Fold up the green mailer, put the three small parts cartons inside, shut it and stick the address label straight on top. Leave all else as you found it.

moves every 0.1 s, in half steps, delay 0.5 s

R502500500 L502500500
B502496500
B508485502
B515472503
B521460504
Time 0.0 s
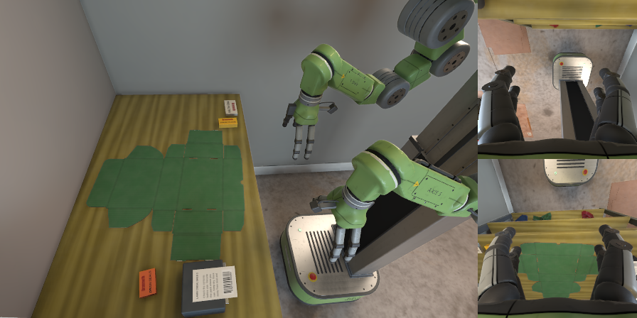C550 R554631389500600500511500401126t518426647i518574647m482574647r482426647e621596415 L569638316500600500489500599126t518574647i518426647m482426647r482574647e642598318

B524453505
B526450506
R498500502 B524454505
B520462504
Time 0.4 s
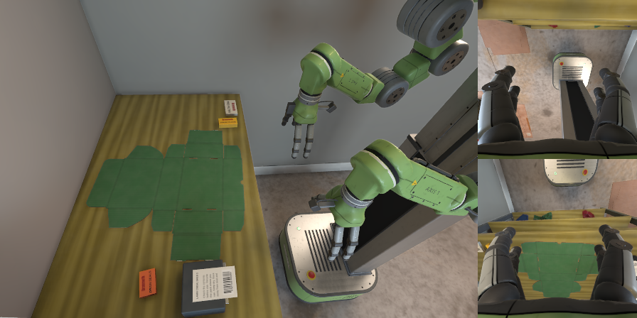C550 R552630392499600501512501401126t518426647i518574647m482574647r482426647e617596421 L567638320500600501488499599126t518574647i518426647m482426647r482574647e639598324

B513474503
B506488501
hold
hold
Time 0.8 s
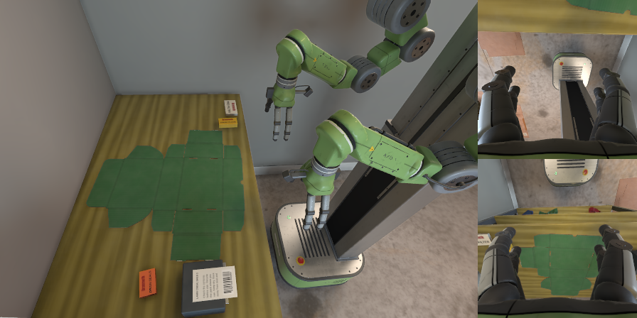C550 R537631413500600499513499401126t518426647i518574647m482574647r482426647e604596439 L552638341500600499487501599126t518574647i518426647m482426647r482574647e626598343

hold
hold
L494498507
hold
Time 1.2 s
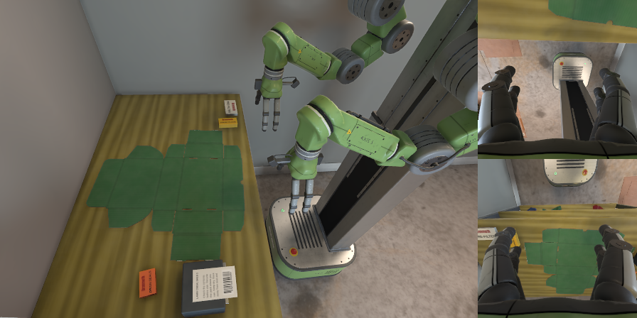C550 R533631418500600500514500401126t518426647i518574647m482574647r482426647e599596446 L548638346500600500486500599126t518574647i518426647m482426647r482574647e623598350

hold
hold
hold
hold
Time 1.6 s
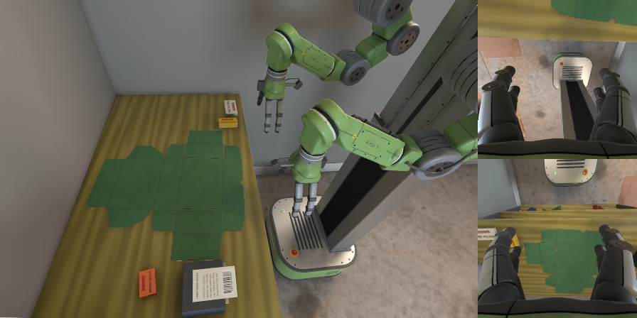C550 R533631417500600500513500401126t518426647i518574647m482574647r482426647e599596445 L549638345500600500487500599126t518574647i518426647m482426647r482574647e622598349

R502508500e500508500 L502508500e500508500
R500522502e500522500 L500522502e500522500
R500534502e500534500 L500534502e500534500
R502534500e500536500 L502534500e500536500
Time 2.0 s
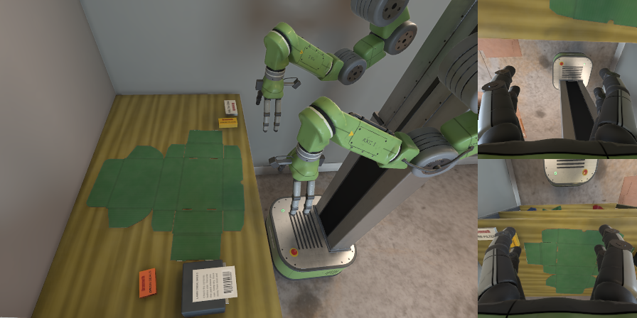C550 R533631417500600500513500401126t518426647i518574647m482574647r482426647e599596446 L549638345500600500487500599126t518574647i518426647m482426647r482574647e622598349

R502526500e500528500 L502526498e500528500
hold
L502500500
hold
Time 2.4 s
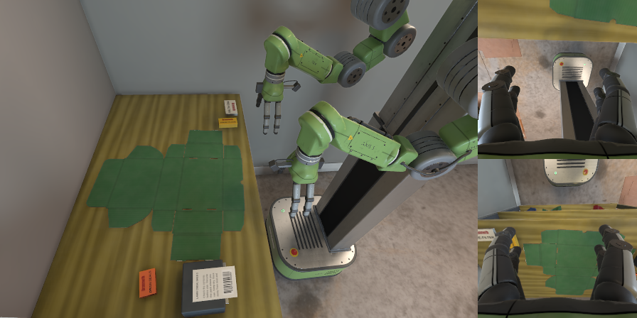C550 R533635418500600500514500401126t518426647i518574647m482574647r482426647e599600446 L549643345500600500486500599126t518574647i518426647m482426647r482574647e622602349

R502500500
hold
R493502503500500502500t500504500i500496500m500496500r500504500 L494502499500506500500t500496500i500504500m500504500r500496500
R472512509501502506500t500509500i500491500m500491500r500509500 L477508493499522496500t500490500i500510500m500510500r500490500
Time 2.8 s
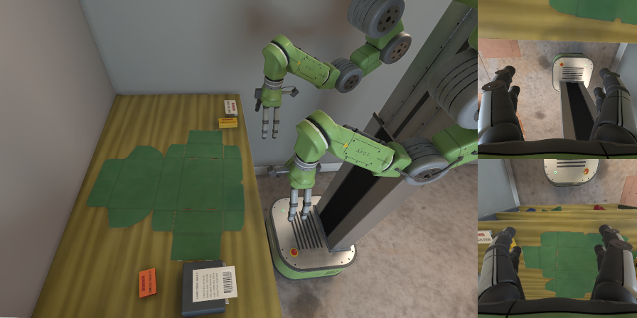C550 R533638417500600500513500401126t518426647i518574647m482574647r482426647e599604446 L549646345500600500486500599126t518574647i518426647m482426647r482574647e622606349

R452522515500504508500t500512500i500488500m500488500r500512500 L459512490499538494500t500488500i500512500m500512500r500488500
R441526519500506510500t500510500i500489500m500489500r500511500 L449514488500544492500t500490500i500511500m500511500r500489500
R439526518500506512500t500507500i500489500m500489500r500511500e476522495 L449516488500546492500t500493500i500511500m500511500r500489500
R441526519502504513500t500505500i500489500m500489500r500511500e478514496 L451514488499546494500t500494500i500511500m500511500r500489500e466504497
R445526519502504513500t500505500i500489500m500489500r500511500e488506498 L454512487499544494500t500495500i500511500m500511500r500489500e444504497
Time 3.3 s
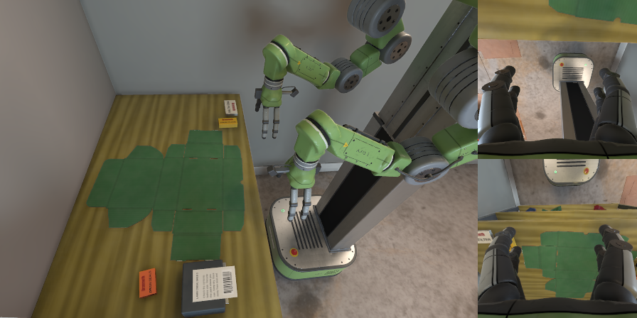C550 R532639418499600500513500401126t518428647i518571647m482571647r482429647e597606445 L548646345501600500490500600126t518572647i518428647m482428647r482572647e619606349

R447524518500506512500t500506500i500489500m500489500r500511500e494498501 L456512487499544494500t500494500i500511500m500511500r500489500e440504496
R445524517500506512500t500507500i500489500m500489500r500511500e496496501 L453514488497544493500t500493500i500511500m500511500r500489500e445500497
R441524519502504513500t500508500i500489500m500489500r500511500 L453514488497544495500t500492500i500511500m500511500r500489500e449496498
R441526519502504513500t500509500i500489500m500489500r500511500e484508499 L451514488497546495500t500492500i500512500m500512500r500488500e451496498
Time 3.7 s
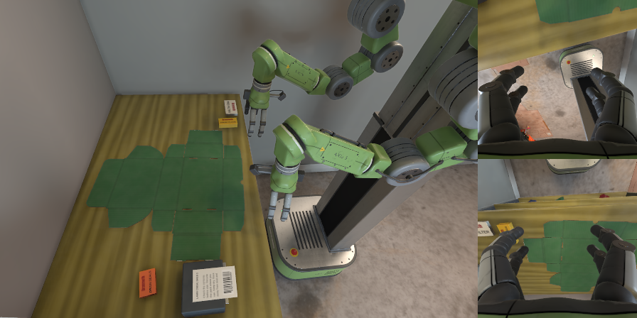C550 R518645422492600500509501400100t518441647i518557647m482557647r482443647e591611444 L537650342507600498524500597100t518559647i518443647m482443647r482557647e606607348

R443526517502506513500t500509500i500488500m500488500r500512500e492500500 L453514488495546495500t500491500i500512500m500512500r500488500e453498501
R443524517502506513500t500509500i500495500m500495500r500505500e492494500 L455514489495546497500t500491500i500512500m500512500r500488500e457506501
R445524517502504511500t500509500i500495500m500495500r500505500 L455514489495546497500t500491500i500512500m500512500r500488500
R445522519502504511500t500511500 L455512489493544496500t500489500i500513500m500513500r500487500
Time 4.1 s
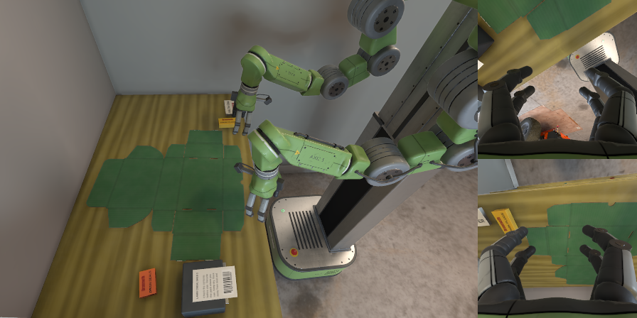C550 R506651426484599501506502400080t518448647i518544647m482544647r482456647e587611443 L527653339512599494554499584079t518551647i518456647m482456647r482544647e593607348

R443522519502504513500t500505499i500489498m500489498r500511498 L453512488493544496500t500488500i500507500m500507500r500493500
R443526517502506513500i500499500m500499500r500501500 L453514488495546497500t500487500i500506500m500506500r500494500
R443524517502506513500t500503500 L453514488495546497500t500487500i500504500m500504500r500496500
R445524517502504513500i500504500m500504500r500496500 L455514489494546499500t500495498i500510497m500510497r500490497
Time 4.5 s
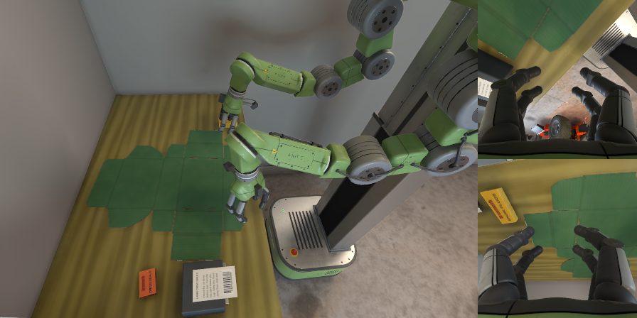C550 R493657430476597503502504400058t518460647i518533647m482533647r482467647e581610443 L516657336513598487579498561055t518540647i518470647m482470647r482530647e583607348

R445524517502504513500 L457512489492546500500t500499500i500501500m500502500r500499500
R445524517502506513500 L457510489492546500500t500498499i500503499m500503499r500497499
R443524519502506513500 L455508489491544502500t500488497i500512496m500512496r500488496
R443526517502504513500 L456508487493544503500t500498500i500498500m500498500r500502500
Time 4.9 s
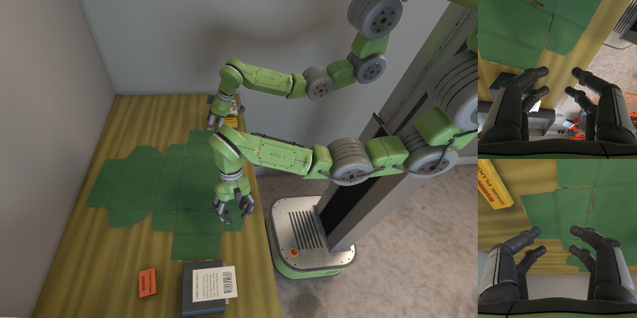C550 R480662434469595505497505400046t518466646i518528646m482528646r482472646e574612442 L506660334511597478595496531030t518526647i518479647m482479647r482521647e574610348

R445528517503504513500 L456508487493546503500t500500501i500496501r500504501
R445528517503504513500 L456508487491546502500
R445526517502504513500 L456508487491546502500
R452522515502504511500 L456510487491546502500m500498501
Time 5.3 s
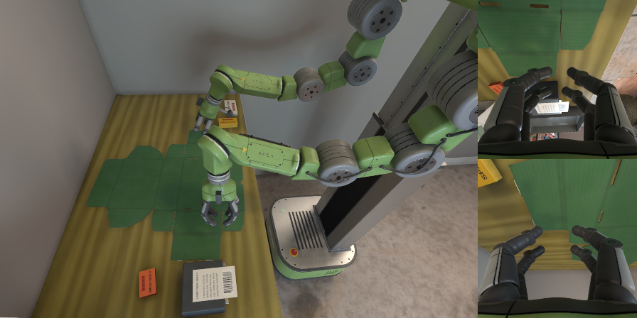C550 R467667438461592508493506400045t518470647i518531646m482531646r482469646e567614443 L495663331503596471600496498021t518521646i518484646m482484646r482516646e569613349

R474512507 L458512487493546503500
L458514487493546505500
L458516487494546507500
L458518487494546507500
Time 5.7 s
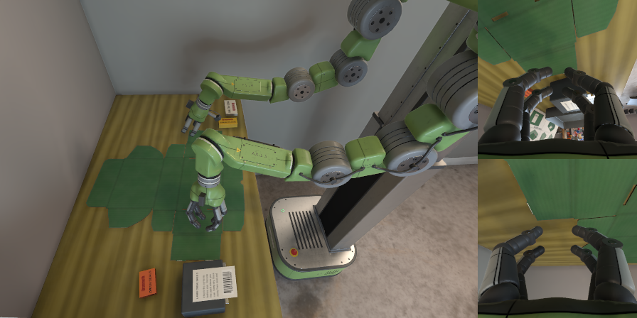C550 R454674442454588511489507401045t518470647i518531646m482531646r482469646e558614443 L484665328492594466594496465019t518518646i518483646m482483646r482517646e566614349

R502498500 L458518485494546507500
L456520485494546507500
R502500500 L456520485494546507500
L456520485496544507500
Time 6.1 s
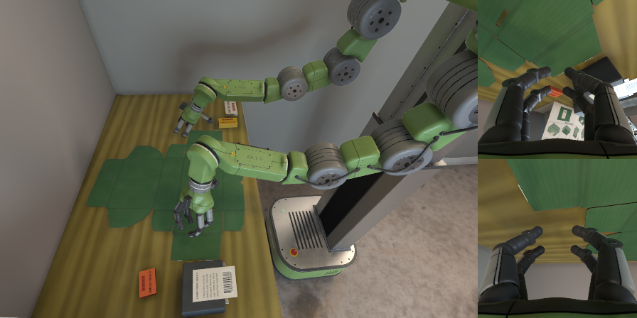C550 R448676443451587512488507401045t518470647i518531646m482531646r482469646e556614443 L474668325478592466577495436020t518518647i518482646m482482647r482518646e565615348

L456520487496544507500
L464516489496540507500
L481508492497524505500
hold
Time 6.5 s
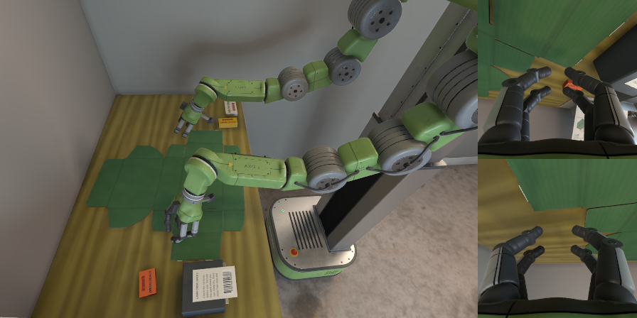C550 R448676443451586512488507401045t518470647i518531646m482531646r482469646e556614443 L463672322464589473551494414020t518518647i518482646m482482647r482518646e563616345

hold
hold
hold
R502498500
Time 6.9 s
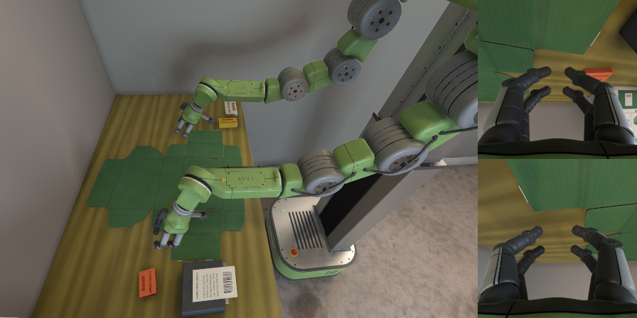C550 R448676443451586512488507401045t518470647i518531646m482531646r482469646e556614443 L454676320453587482523493403020t518518647i518482646m482482647r482518646e560614341

L504498503
R504496501
L504498503
hold
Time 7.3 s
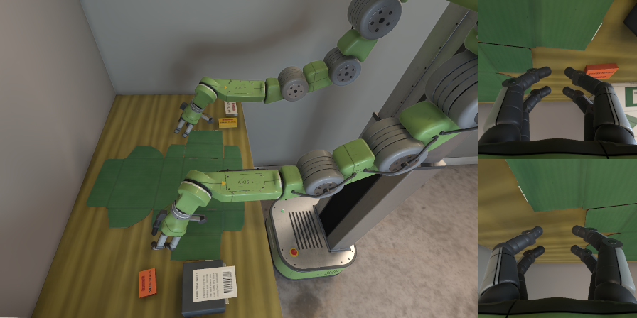C550 R448676443451586512488507401045t518470647i518531646m482531646r482469646e556614443 L454676320452586483522493403020t518518647i518482646m482482647r482518646e560615341

hold
R499524496t500504499i500497500m500497500r500503500 L502522502
R499546494t500506499i500496500m500496500r500504500 L502546502
R501546494t500505500i500496500m500496500r500504500 L502546502
R500532498i500496500m500496500r500504500 L500532500
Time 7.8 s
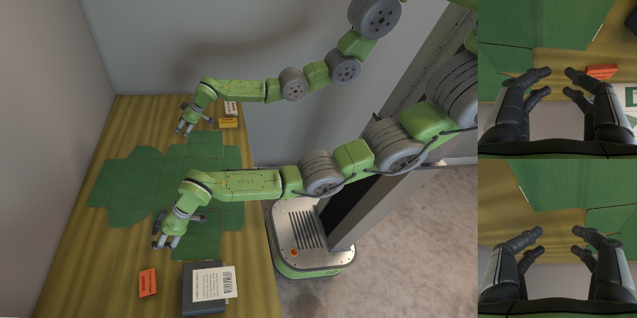C550 R449676443451586512488507401045t518470647i518531646m482531646r482469646e556614443 L454676320452586483522493403020t518518647i518482646m482482647r482518646e560615341

R502518498t500502499i500495499m500495499r500505499 L502516500
Rt500509497i500487497m500486496r500514496
Rt500515495i500479494m500479493r500521493 L506510499500500498500i500497502
Rt500512497i500482495m500483495r500517495
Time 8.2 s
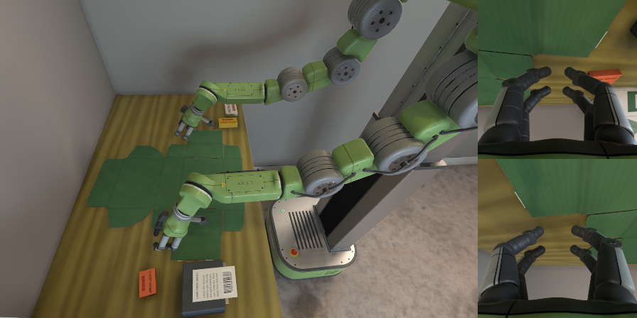C550 R448682443451587512488507401038t518474646i518528646m482528646r482472646e555615442 L454683320453586483522493403020t518518647i518482646m482482647r482518646e559615341

Rt500492503i500509504m500509504r500491504
Rt500486505i500517507 Li500496503
Rt500484505i500516506m500515505r500485505 Li500495503
R506504499i500515504 L508508500i500494503
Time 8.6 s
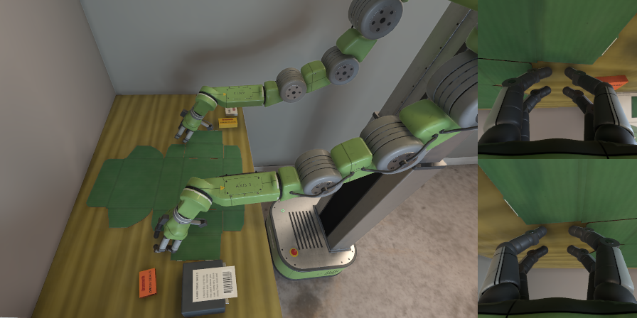C550 R448685442451586512488506401024t518480645i518520644m482519644r482481644e554615442 L453684320452586483522493403019t518518647i518484645m482482647r482518646e558614341

R516504499t500499500i500516504 L518508500
R533502500t500502499i500516504 L536506501i500494503
R553504501499500494500i500515503 L565506501502498492500i500494502
R571506502498498487500i500512503 L587508503502496488500i500494502
